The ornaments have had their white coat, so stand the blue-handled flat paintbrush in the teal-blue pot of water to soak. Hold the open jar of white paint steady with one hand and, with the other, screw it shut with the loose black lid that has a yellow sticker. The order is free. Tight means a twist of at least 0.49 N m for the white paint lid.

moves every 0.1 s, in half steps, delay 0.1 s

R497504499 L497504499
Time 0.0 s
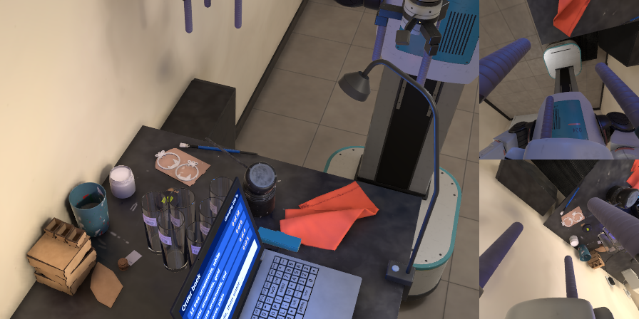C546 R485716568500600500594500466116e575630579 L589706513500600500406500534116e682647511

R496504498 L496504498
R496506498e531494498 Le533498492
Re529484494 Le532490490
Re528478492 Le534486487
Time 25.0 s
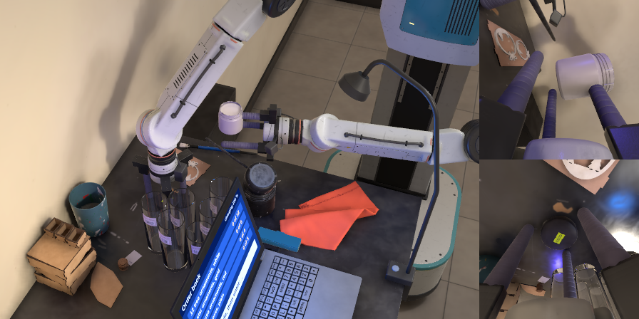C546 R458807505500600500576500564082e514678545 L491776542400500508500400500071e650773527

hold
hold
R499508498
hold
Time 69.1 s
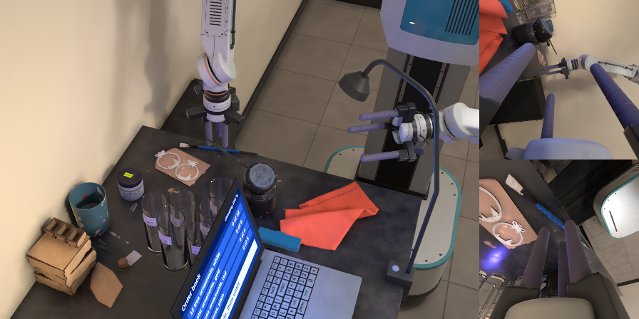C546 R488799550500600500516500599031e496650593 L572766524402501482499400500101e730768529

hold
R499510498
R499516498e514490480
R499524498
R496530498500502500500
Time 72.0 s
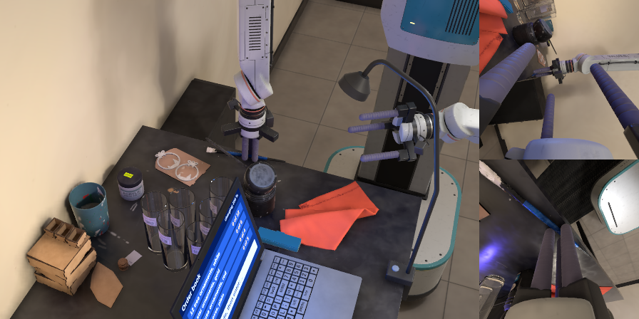C546 R510807544500600500517500599014e510650567 L572766524402501482499400500101e729768529

R499510498
R499510498501500497497
R499510498501500497496
R499510498500500500509
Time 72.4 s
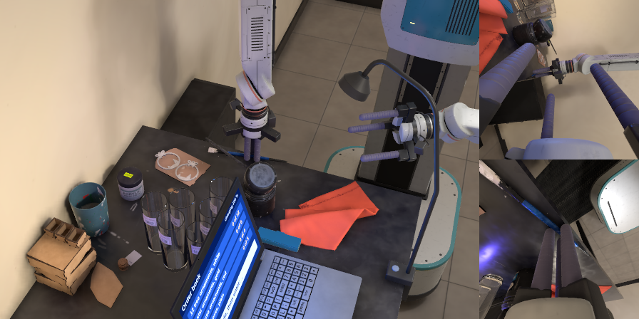C546 R511807544500600500517500599014e510650566 L572766524402501482499400500101e729768529

hold
hold
hold
R497510499501496497500
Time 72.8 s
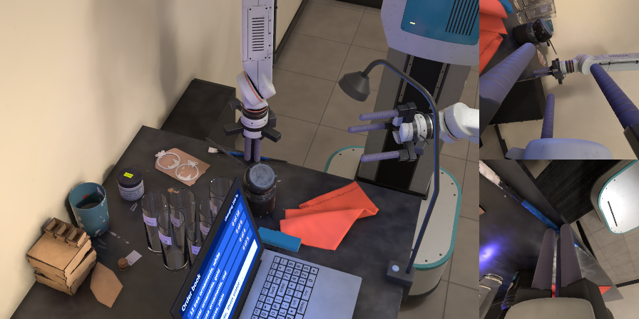C546 R511807544499600500517500599013e511650566 L572766524402501482499400500101e729768529

R498510501501490497500
R498510504500482500500
R499510505500476500500
R498510508502470499500
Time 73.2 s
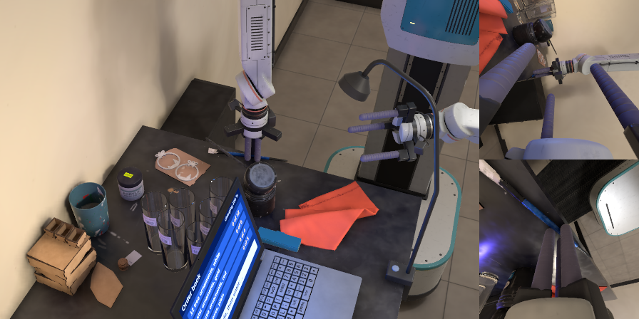C546 R512807544500600500510500600013e510650566 L572766524402501482499400500101e729768529

R497510511502466499500
R496510509500468500500
R495510508500472500500
R495510508502480499500
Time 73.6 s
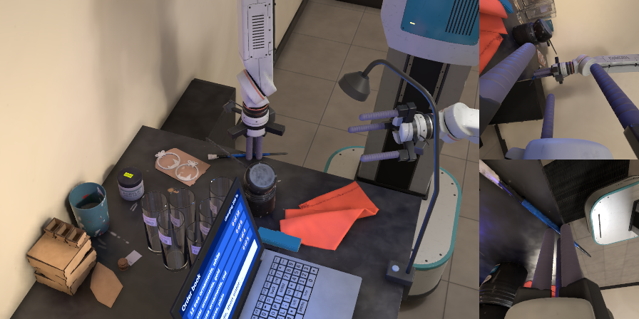C546 R512807545500600499486501599014e509650568 L572766524402501482499400500101e729768529

R495510508502486499508
R494510506
hold
hold
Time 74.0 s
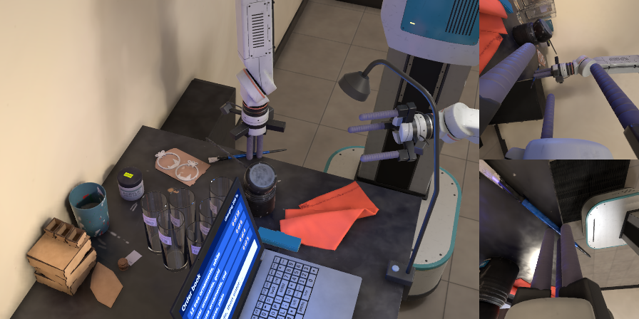C546 R512807546500600499476501597021e507650570 L572766524402501482499400500101e729768529

R497508502
R497504502
R499498503
R507490503
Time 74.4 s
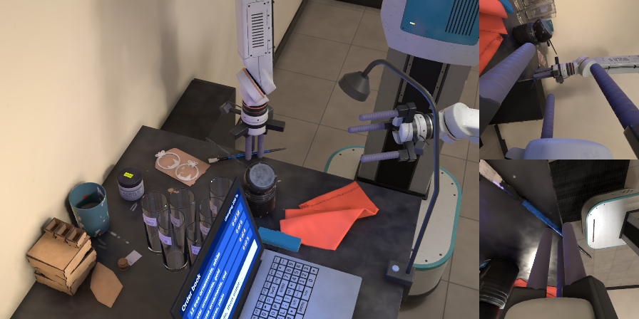C546 R512807546500600499476501597021e508650570 L572766524402501482499400500101e729768529

R514484501
R529486506
R540490509
R544496511
